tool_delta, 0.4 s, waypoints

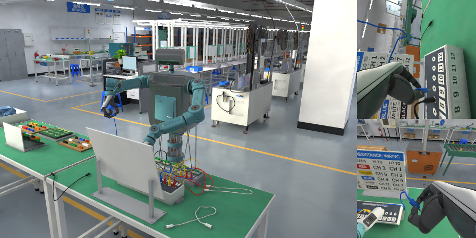R -378 474 1622, 54 80 -25, -74 31 -60, 0, tips 20 36 106, 19 56 107, 6 45 63. L -214 715 1469, 13 82 -56, 94 7 33, 0, tips 15 -36 124, 16 -57 125, 7 -45 63. Base. Camera 832, 0 28 96, 100 -1 0

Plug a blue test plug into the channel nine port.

R500500500500500500501t501516491i504485491m500500500 L507498510500500499500t504476489i505525488m500500500 B500500500
